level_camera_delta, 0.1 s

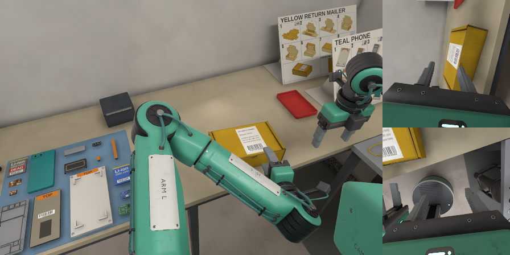R 367 505 452, 0 100 0, 97 0 23, 80. L 200 566 436, -6 21 97, 4 98 -21, 50. Base. Camera 687, -2 70 71, 100 3 0

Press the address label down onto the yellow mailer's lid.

done
